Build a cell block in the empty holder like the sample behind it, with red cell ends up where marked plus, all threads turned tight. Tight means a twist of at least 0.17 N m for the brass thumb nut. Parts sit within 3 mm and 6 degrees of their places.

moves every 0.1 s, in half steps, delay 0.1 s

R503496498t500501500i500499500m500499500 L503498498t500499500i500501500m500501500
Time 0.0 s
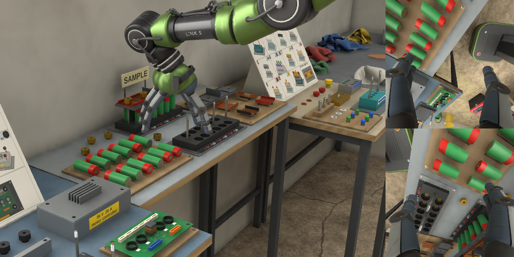C521 R487625598500600500400500507126t500425646i512574647m488574647e551539593 L493615555500600500600500493126t500575645i512426647m488426647e548534514

R501496494497496502500t500503501i500498501m500498501 L502498496501496502500t500497501i500503501m500503501
R496492488492490503500t500511504i500492503m500492503 L499496496501492502500t500488504i500509503m500509503
R487488480483478508500t500503500i500499500m500499500 L495496494502482506500t500495500i500505500m500505500
R476482468474464512500t500510503i500492502m500492502 L488494491503472508500
R471478462471450517500t500498497i500501498m500501498 L486494485504462512500i500500498m500500498
R471476459474444522500t500500498i500499498m500499498 L487494483504456512500t500498499i500502499m500502499
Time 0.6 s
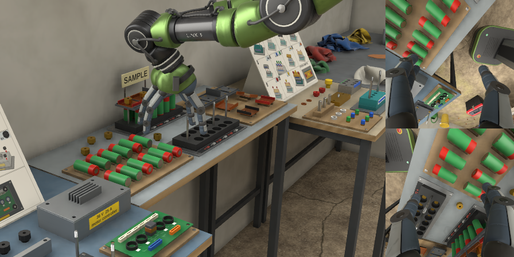C521 R485624595497600492400497496119t500432648i512569648m488569648e551539593 L492614554498600501600502502118t500568647i512433648m488433648e549536512

R481478462481438525500i500500498m500500498 L492494476506454511500t500497499i500504499m500504499
R489478463491436527500t500502499i500497499m500497499 L497492472506454511500t500496500i500505500m500505500
R505478464496434528500t500504500i500496500m500496500 L505492464506456508500t500496500i500505500m500505500
R519476463501432527500t500504500i500495500m500495500 L512490460505460506500t500495500i500505500m500505500
R535476460502432526500t500504500i500495500m500495500 L519490455504462502500i500505500m500505500
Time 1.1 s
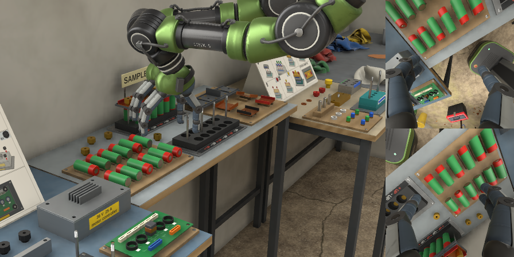C521 R480620587488596475413478455113t500435646i512565647m488565647e557545590 L489613550490599502594509534110t500564646i512438647m488438647e556545505

R551474458504432522500t500504500i500495500m500495500 L522490453503464500500t500496500i500505500m500505500
R563474457506434518500t500504500i500495500m500495500 L524492449503466500500t500496500i500505500m500505500
R573472457508436514500t500505500i500495500m500495500 L524492446503468500500t500496500i500505500m500505500
R577474459509438511500i500495500m500495500 L527494447502468499500t500496500i500505500m500505500
R578474460509440508500t500505500i500495500m500495500 L527494447502470496500t500495500i500505500m500505500
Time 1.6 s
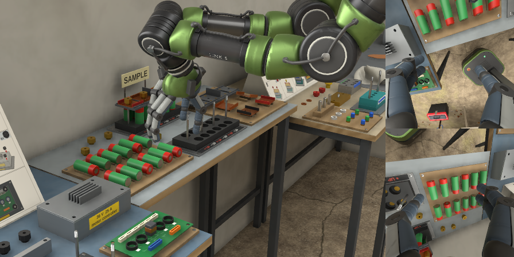C521 R488615579486595472445469423101t500440646i512558647m488558647e575556586 L493612541488599501583509555097t500559646i512444647m488444647e566554496

R576476464510442507500t500504500i500495500m500495500 L527496447502472496500i500505500m500505500
R575476470510444507500t500505500i500495500m500495500 L525498448502472496500t500495500i500505500m500505500
R573482477512444506500t500509500i500495500m500495500 L524500449501472494500t500495500i500505500m500505500
R573488484512444506500t500505500i500494500m500494500 L522500450501472494500t500495500i500505500m500505500
R572494492512444506500t500504500i500495500m500495500 L522502453501474494500t500495500i500505500m500505500
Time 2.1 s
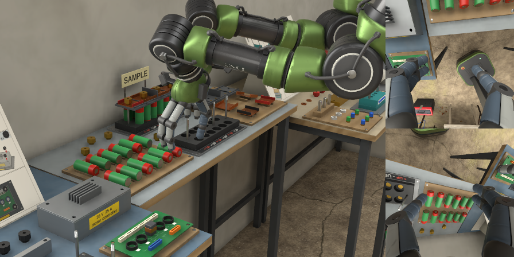C521 R506610571492596474489473404085t500448646i512550647m488550647e593563584 L499611529491600500568506573082t500551646i512452646m488452646e574559490

R571496501514444505500t500504500i500494500m500494500 L519502455501474494500t500495500i500505500m500505500
R569498505514444505500i500495500m500495500 L517500457501474494500t500495500i500505500m500505500
R569500508515444503500t500505500i500494500m500494500 L516500458502474496500t500495500i500505500m500505500
R569502511515444503500t500510500i500495500m500495500 L513500457500474497500t500495500i500505500m500505500
R569502511516444505500t500505500i500494500m500494500 L511500459500474497500t500494500i500505500m500505500
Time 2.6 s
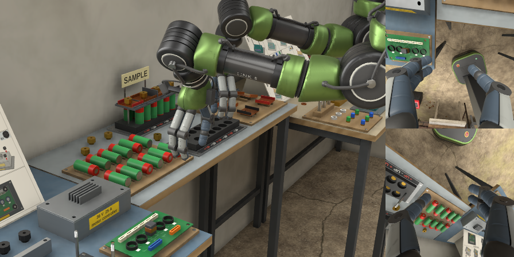C521 R520609571498598482529483406071t500455646i512543647m488543647e609566587 L502611519495600500552503585068t500544646i512459646m488459646e580561485

R567502512516444505500t500505500i500495500m500495500 L512500460499474496500t500495500i500505500m500505500
R567500512516446505500t500505500i500495500m500495500 L512500460501472494500t500495500i500505500m500505500
R565500513515446503500i500495500m500495500 L514500462502474496500t500495500i500505500m500505500
R564498511514448502500t500505500i500495500m500495500 L511500461502474496500t500495500i500505500m500505500
R554498509512454503500t500504499i500497500m500497500 L510500467500478497500t500498500i500501500m500501500
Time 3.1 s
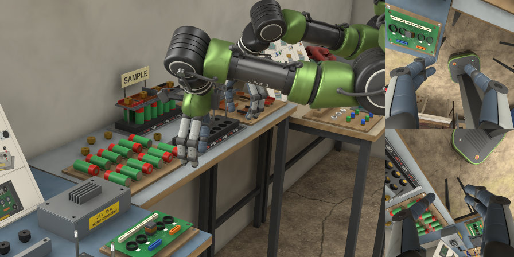C521 R534609574500600494565495424055t500464646i512535647m488535647e626566592 L505612511498600500535501594054t500537646i512466646m488466646e585563482

R542498506510466503500t500512497i500491498m500491498 L508500474500484497500t500490498i500507499m500507499
R526498505506480501500t500501500i500499500m500499500 L506500485499490498500t500499500i500501500m500501500
R514498502503490500500t500507499i500494499m500494499 Lt500492498i500506499m500506499
Rt500496501i500502501m500502501 Lt500502501i500498501m500498501
R503500500
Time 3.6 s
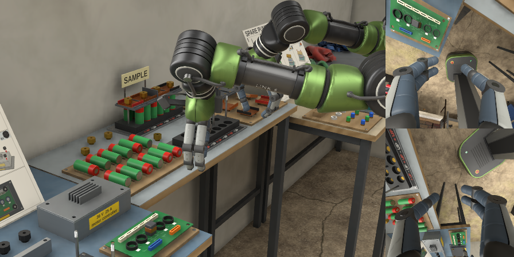C521 R542609575500600500581500441041t500471645i512529646m488529646e636564596 L506612506500600500524500597043t500530645i512471646m488471646e587563481

hold
L502498499i500499500m500499500
Lt500501500
hold
L502498499
R504498499
hold
L503498500
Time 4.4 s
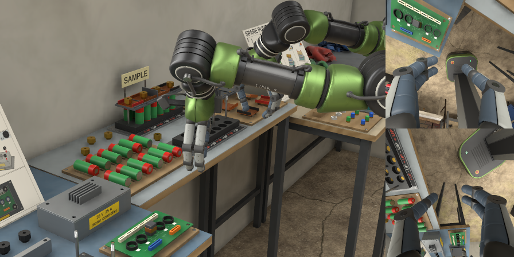C521 R542609575500600500581500441045t500468645i512531647m488531647e637564597 L506612505500600500524500597046t500532646i512469647m488469647e587563481

hold
hold
hold
B501500499
B507498492
L502498499 B518495479
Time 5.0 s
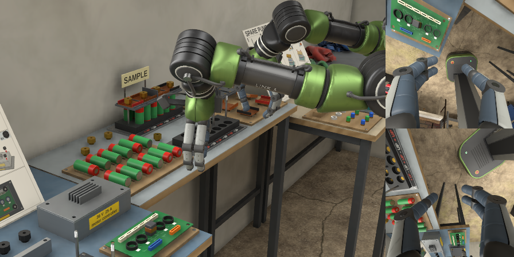C521 R543609575500600500581501441045t500468645i512531647m488531647e637564597 L506612506500600500524500597046t500532646i512469647m488469647e587563481

B531491464
B541488453
B548486445
B551485441
B551485440
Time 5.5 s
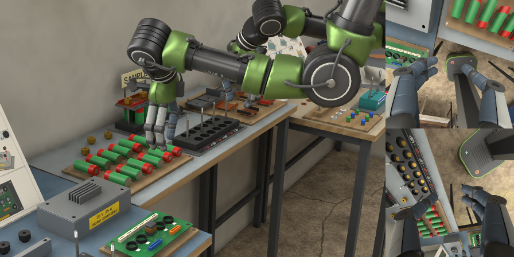C521 R533609593499600500572501431045t500468645i512531647m488531647e629564602 L487611529500600500537500593046t500532646i512469647m488469647e564563494

B547485444
B541487451
B532490461
B521494474
B509497488
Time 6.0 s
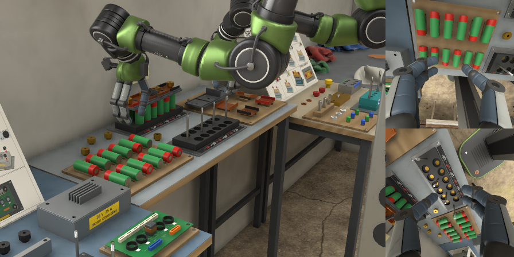C521 R524609624500600500557500418045t500468645i512531647m488531647e621564612 L465612570500600499555500583046t500532646i512469647m488469647e536564517

hold
hold
hold
hold
hold
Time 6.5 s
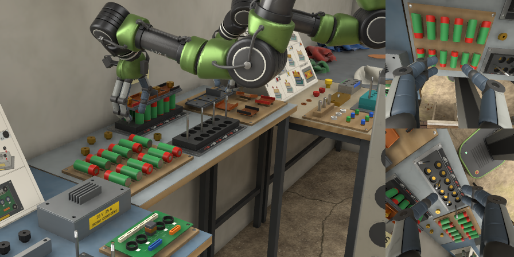C521 R525609624499600501556501417045t500468645i512531647m488531647e620564612 L466611571500600500556500583046t500532646i512469647m488469647e534564520

hold
hold
hold
hold
hold
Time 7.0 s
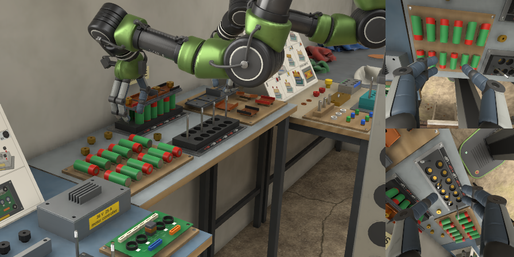C521 R524609625500600500556500417045t500468645i512531647m488531647e619564613 L465612572500600500556500583046t500532646i512469647m488469647e533564521

hold
hold
L488506493t500497500i500503500m500503500
L471514482t500494499i500504499m500504499
L444530465t500497500i500503500m500503500
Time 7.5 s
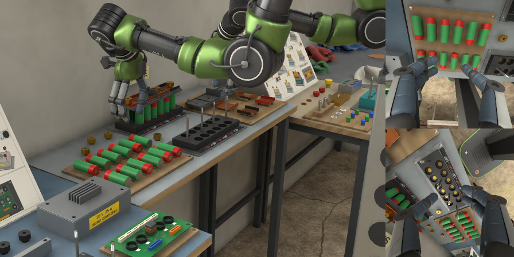C521 R524609625500600500556500417045t500468645i512531647m488531647e619564612 L464612571500600500556500583044t500531646i512470647m488470647e533563521

L421546450t500494499i500504499m500504499
L404564439501500498500t500487496i500511498m500511498
L400576437t500499500i500501500m500501500
L415580444500500500500t500491498i500508499m500508499
L437576458t500504502i500498501m500498501
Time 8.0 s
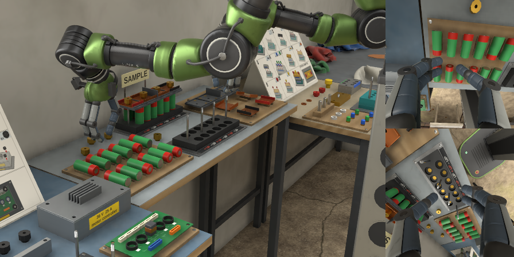C521 R524609625500600500556500417045t500468645i512531647m488531647e619564612 L446624561501600501556499583027t500522644i512478646m488478646e520560521

L465560473t500494499i500505499m500505499
L485540486t500505502i500498501m500498501
L496522495i500498501m500498501
hold
hold
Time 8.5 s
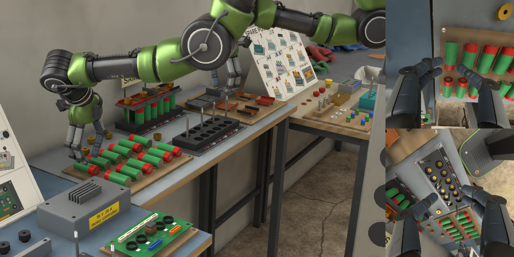C521 R524609625500600500556500417045t500468645i512531647m488531647e620564613 L440635556501600500556500583028t500523645i512478646m488478646e511555522

hold
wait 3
L504498500
hold
hold
L502498501
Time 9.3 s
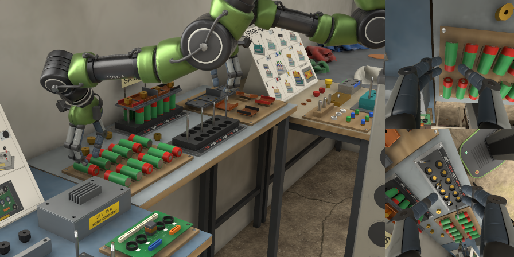C521 R524609625500600500556500417045t500468645i512531647m488531647e620564612 L440635556500600500556500583030t500524646i512477647m488477647e511555522

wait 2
L503502499
L503506499499500502500
L503514499
L503522499
L500528500
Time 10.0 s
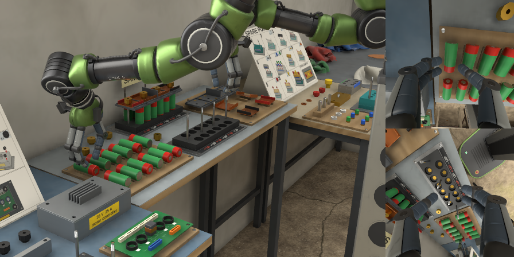C521 R524609625500600500556500417045t500468645i512531647m488531647e620564612 L440636557500600500556500583030t500524646i512477647m488477647e510555522

L500528500
L500520500
L503510499
hold
Lt500496500i500504500m500504500
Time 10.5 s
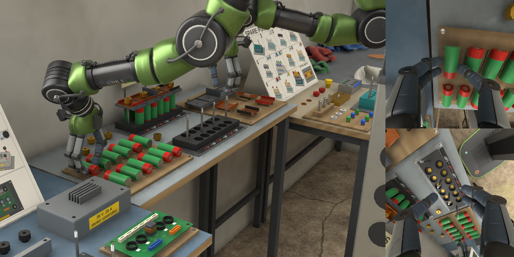C521 R524609625500600500556500417045t500468645i512531647m488531647e620564612 L439641556500600500556500583029t500523645i512477647m488477647e508554522

Li500505500m500505500
Lt500496500i500505500m500505500
Lt500501500i500505500m500505500
Lt500497499i500502499m500502499
Lt500492497i500505498m500506498
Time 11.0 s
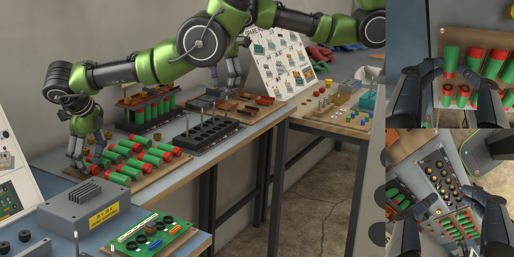C521 R524609625500600500556500417045t500468645i512531647m488531647e620564612 L440641557500600500556501583023t500521646i512481647m488481647e508554522

Lt500486495i500508497m500508497
Li500509497m500509497
hold
Li500510497m500510497
hold
hold
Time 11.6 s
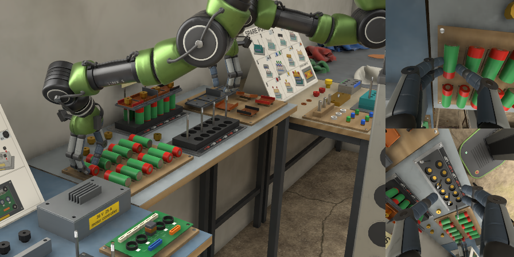C521 R524609625500600500556500417045t500468645i512531647m488531647e620564612 L440641557500600500556500583020t500519645i512482646m488482647e508554522

R497490493t500502500i500498500m500498500 L502488501
R489480484t500507499i500494499m500494499 L502476501503500502500
R474462462502502501500t500502500i500498500m500498500 L508458505510502506500
R459450441502504501500t500510497i500492498m500492498 L519446512518504513500t500493498
R442450420499506502500t500502501i500498501m500498501 L537442524530508524500t500499501i500501500m500502500
R432458405500506500500t500506499i500495499m500495499 L557444534542510534500t500499501i500501500m500501500
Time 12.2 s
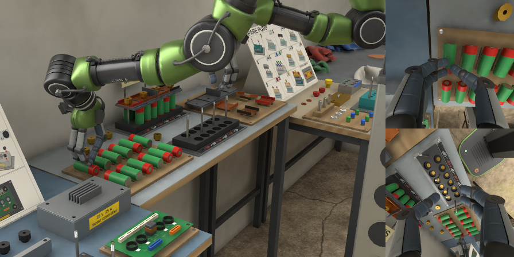C521 R520604620499600501555501417036t500473645i512527646m488527646e614565614 L441636558497600504557498582001t500508641i512490644m488490644e513557521

R430472401498506499500t500499502i500499501m500499501 L574452537551512539500t500503504i500499503m500499503
R449484427t500506499i500495499m500495499 L558464527540510530500t500502503m500500502
Rt500498501i500500501m500500501 Lt500501503i500501502m500501502
R493498489 Lt500497501i500504501m500504501
Lt500496500i500505500m500504500
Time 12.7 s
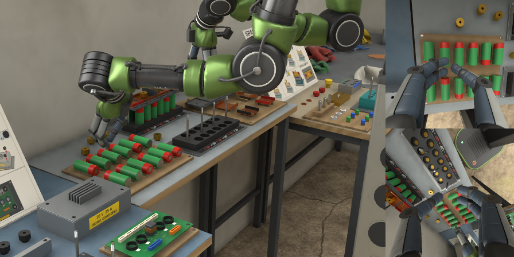C521 R508598603500600501552501415026t500479645i512521646m488521646e597566611 L451626564477592531563490577004t500511645i512490647m488490646e536564515

Ri500501500m500501500 Li500503500m500503500
Lt500494498i500505498m500505498
Lt500490496i500508497m500508497
Lt500490495i500508496m500508496
L499500497498500499500t500497498i500503498m500503498
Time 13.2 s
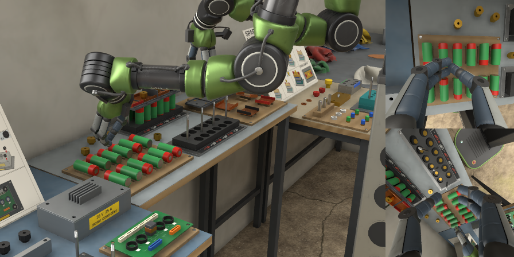C521 R507599603500600500552500415031t500475645i512523647m488523647e597566611 L451626565477592532564489576000t500504644i512495646m488495646e536565515

L495502497495498497500t500505500i500496500m500496500
L487504494491498492500t500511502i500491501m500491501
L483506489487498487500t500509502i500492501m500492501
L480506487484496485500t500510501i500491501m500491501
L476506485481496485500
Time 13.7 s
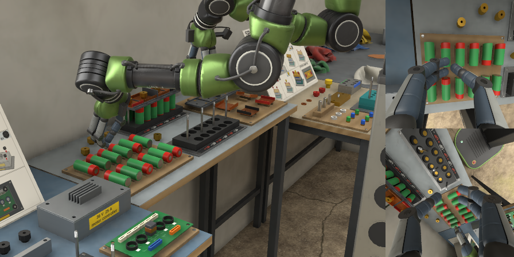C521 R507598603500600500552501415031t500475645i512523647m488523647e597566611 L449627563480594528563490577005t500512645i512490646m488490646e532564516

L476506485479494484500t500507500i500493500m500493500
L476506485479494484500
L476504485479494484500t500505500i500494500m500494500
L476504485481494485500t500505500i500494500m500494500
L478506486481494485500i500496500m500496500
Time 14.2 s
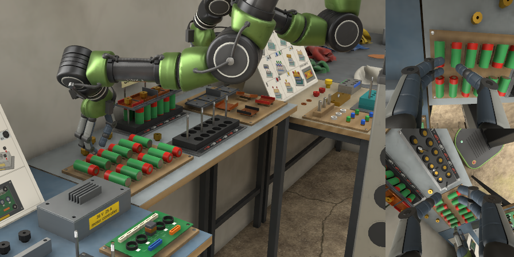C521 R507598603500600500552501415031t500475645i512523647m488523647e597566611 L444629560491599514559494581022t500520645i512481646m488481646e522561518

L481510485481494488500
L484516488485496490500
L489522491488498493500
L494524494
L499520497
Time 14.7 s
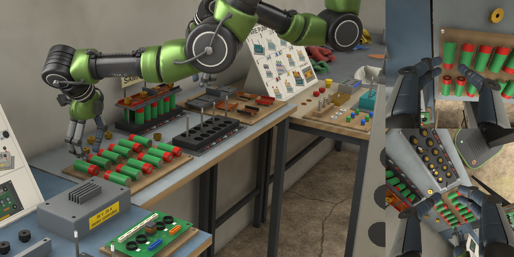C521 R507598603500600500552501415031t500475645i512523647m488523647e597566611 L440632557499600502556499583030t500524646i512477647m488477646e512556521

L503512499
hold
hold
hold
L502502501
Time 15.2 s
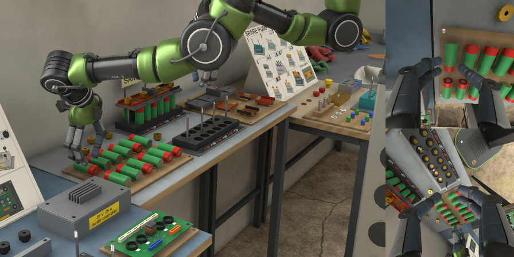C521 R507598603500600500552501415031t500475645i512523647m488523647e597566611 L440635556500600500556500583030t500524646i512477647m488477646e511555522

L503506499
L503514499
L503522499
L503530499
L503530499
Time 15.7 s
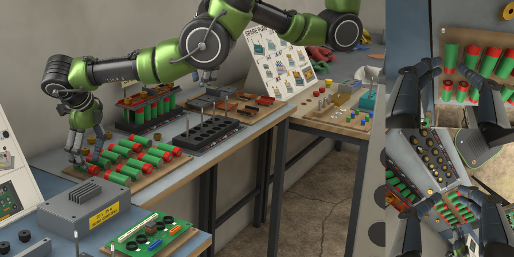C521 R507598603500600500552501415031t500475645i512523647m488523647e597566611 L440638556500600500556500583030t500524646i512477647m488477646e510555522

L503522499
hold
hold
Lt500501500i500504500m500504500
Li500505500m500505500
